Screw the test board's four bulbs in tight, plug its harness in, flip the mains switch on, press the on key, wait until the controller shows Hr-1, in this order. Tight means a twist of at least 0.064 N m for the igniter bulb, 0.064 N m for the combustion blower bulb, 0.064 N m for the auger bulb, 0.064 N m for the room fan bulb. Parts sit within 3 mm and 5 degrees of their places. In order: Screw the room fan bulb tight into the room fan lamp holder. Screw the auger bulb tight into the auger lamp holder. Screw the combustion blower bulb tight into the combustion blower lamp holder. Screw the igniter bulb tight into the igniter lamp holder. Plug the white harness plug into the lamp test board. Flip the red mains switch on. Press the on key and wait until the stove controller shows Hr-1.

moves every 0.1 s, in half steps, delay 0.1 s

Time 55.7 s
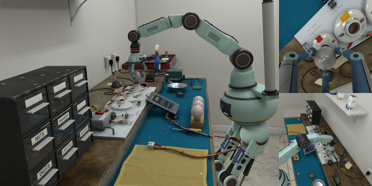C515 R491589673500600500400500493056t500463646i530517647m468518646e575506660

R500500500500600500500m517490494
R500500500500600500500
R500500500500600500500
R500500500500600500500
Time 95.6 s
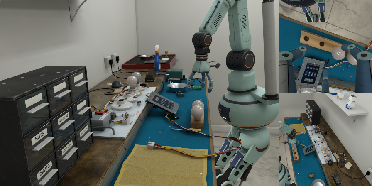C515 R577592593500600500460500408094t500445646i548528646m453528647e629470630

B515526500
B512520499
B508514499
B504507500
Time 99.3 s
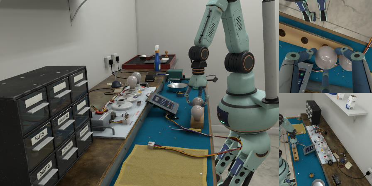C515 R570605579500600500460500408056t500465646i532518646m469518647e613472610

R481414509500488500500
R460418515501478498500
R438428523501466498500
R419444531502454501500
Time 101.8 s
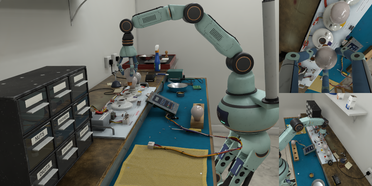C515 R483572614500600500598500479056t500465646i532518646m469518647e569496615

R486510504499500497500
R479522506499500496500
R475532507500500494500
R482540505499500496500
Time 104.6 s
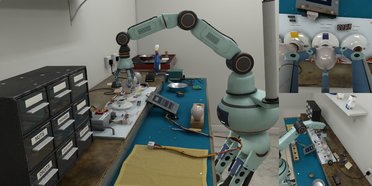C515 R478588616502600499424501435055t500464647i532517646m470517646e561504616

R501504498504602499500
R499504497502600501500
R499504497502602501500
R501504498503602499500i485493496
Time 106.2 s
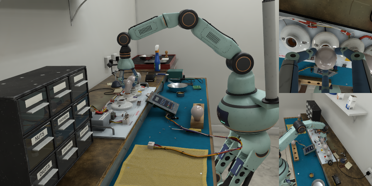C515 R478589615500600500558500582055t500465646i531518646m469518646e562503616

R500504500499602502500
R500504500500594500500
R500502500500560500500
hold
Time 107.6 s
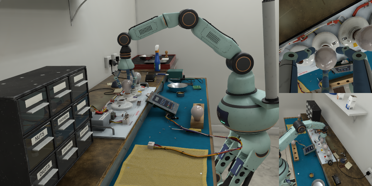C515 R478589615500600500586500550064t500460646i535520646m465520646e563503616

R500498500500400500500
R500500500500400500500
R500500500498398499500
R500500500499402497500
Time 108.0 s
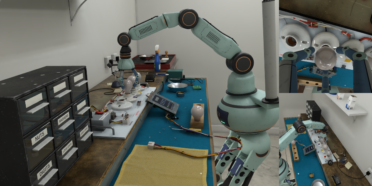C515 R478589615499600500539500592066t500459646i535520646m465520646e563503616

R500500500500402500500
R500500500500400500500
R500500500500398500500
R500500500500400500500
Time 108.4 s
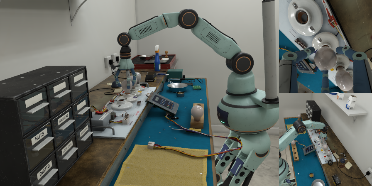C515 R478589615500600500466500594066t500459646i535520646m464520646e563503616

R500500500500400500500
R500500500500398500500
R500500500500400500500
R500500500501402498500
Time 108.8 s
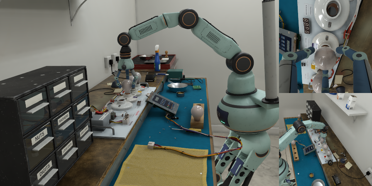C515 R478589615500600500411500546066t500459646i535520646m464520646e563503616

R500500500501400498500
R500500500500400500500
R500500500500402500500
R500500500500408500500
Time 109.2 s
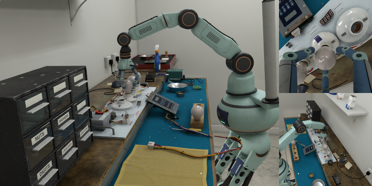C515 R478589615500600500407500464066t500459646i535520646m464520646e563503616

R500500500500440500500
hold
hold
hold
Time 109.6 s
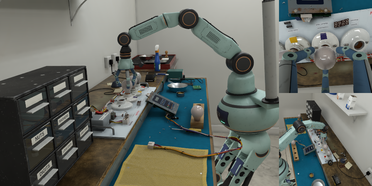C515 R478589615499600500425500434066t500459646i535520646m464520646e563503616

Rt500505500i496498500m504498500
R500500500500502500500
R500500500500504500500m504498500
R500500500500508500500t500499500i497498500m504498500
R500500500500530500500t500502500i498499500m502499500
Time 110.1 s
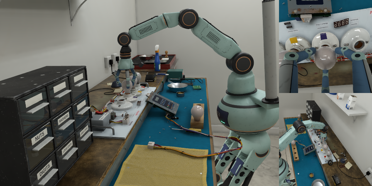C515 R478589615499600500423500436059t500463647i532518646m468519646e563503616

R500500500500558500500t500508498i492496498m508495498
R500500500500582500500t500513497i486492496m514491496
R500500500500592500500t500514496i484491495m517490494
R500500500500598500500i484491495
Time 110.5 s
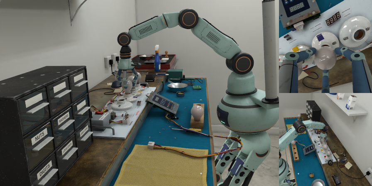C515 R478589615500600500403500478056t500464646i531518646m469518646e563503616

R500500500500600500500
R500500500500598500500
R500500500500600500500
R500500500499600502500
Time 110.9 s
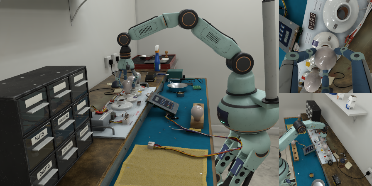C515 R478589616500600500413500549056t500464646i531518646m469518646e562503616

R500500500499602502500
R501500498500602500500
R501500498500602500500
R500500500502600501500
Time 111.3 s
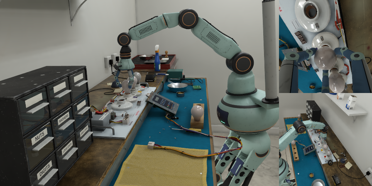C515 R478589615500600500471500596055t500464646i531518646m469518646e563503616

R500500500500598500500
R501500498500598500500
R500500500500600500500
R500500500500600500500
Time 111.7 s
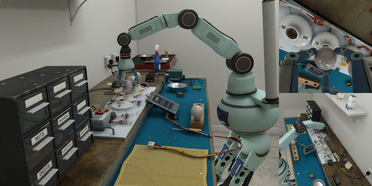C515 R478589616500600500543500590055t500465646i531518646m469518646e563503616

R501500498502600501500
R501500498502600501500
R500500500500592500500
R500500500500558500500m515489495
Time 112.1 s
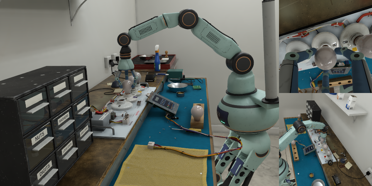C515 R478589615500600500589500545055t500465646i531518646m470518646e563503616

hold
hold
hold
Rt500506499i492495498m508495498
R501500498500498500500t500499500i500499500m501500500
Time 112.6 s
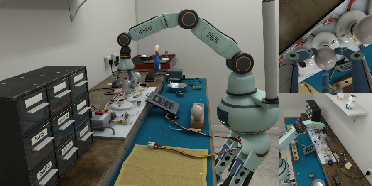C515 R478589616500600500598500521056t500464646i531518646m469518646e563503616

R501500498500496500500t500498500i502501500m498501500
R500500500500492500500t500496500i503502500m496502500
R498500499500470500500
R500500500500442500500i502501500
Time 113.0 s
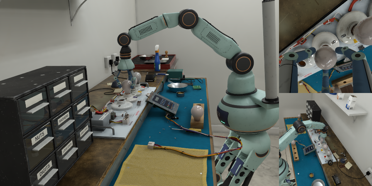C515 R478589615500600500596500527062t500461646i534519646m467520646e563503616

R500500500500420500500
R500500500500406500500t500499500i501501500m499501500
R500500500500400500500
R500500500498400499500
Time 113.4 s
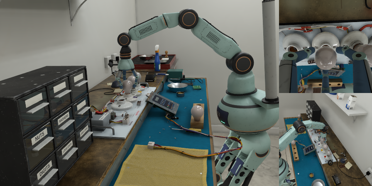C515 R478589615500600500556500583066t500459646i535520646m465521646e563503616

R500500500499400497500m499500500
R499500502500402500500
R500500500500400500500
R500500500500400500500
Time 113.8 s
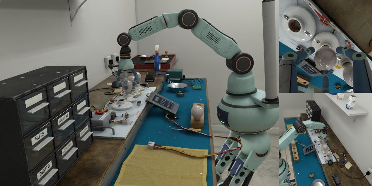C515 R478589615500600500494500600066t500459646i535520646m464521646e563503616

R500500500500400500500
R500500500500400500500
R500500500500400500500
R500500500500400500500
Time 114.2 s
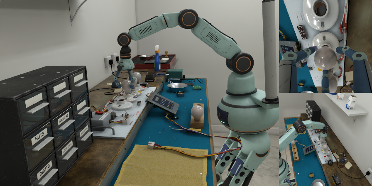C515 R478589615500600500421500562066t500459646i535520646m464521646e563503616

R500500500501400498500
R500500500501400498500
R500500500498400499500
R500500500498402499500
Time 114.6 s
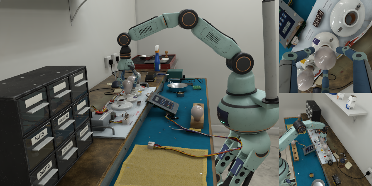C515 R478589615500600500400500501066t500459646i535520646m464521646e563503616

R500500500500400500500
R500500500500408500500
R500500500500440500500
hold
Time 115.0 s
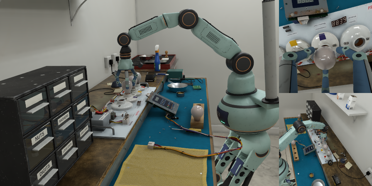C515 R478589615500600500424500435066t500459646i535520646m464521646e563503616

hold
hold
Rt500505500i496498500m504498500
R500500500500502500500
R500500500500504500500i496498500m504498500
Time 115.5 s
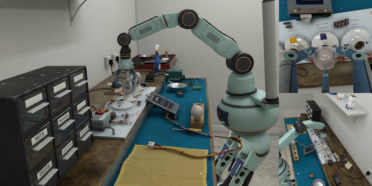C515 R478589615500600500424500435061t500462646i533519646m466519646e563503616

R500500500500508500500t500499500i496498500m504498500
R500500500500530500500i496498500m501499500
R500500500500558500500t500504499i496498499m504497499
R500500500500582500500t500510498i490494497m510494497
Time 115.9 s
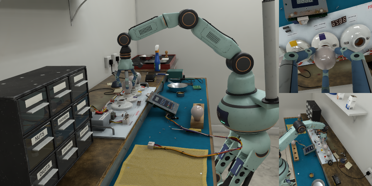C515 R478589615500600500411500454059t500462646i531518647m468519647e563503616

R500500500500594500500t500515496i484491494m517490494
R500500500500598500500i483491494m517490494
R500500500500598500500
R500500500502600501500
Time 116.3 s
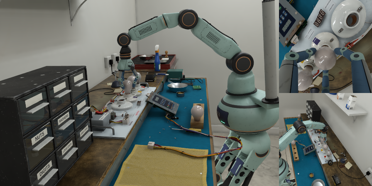C515 R478590615500600500403500524055t500464646i530518646m469518646e562503616

R500500500502600501500
R500498500500602500500
R500498500500600500500
R500500500500600500500
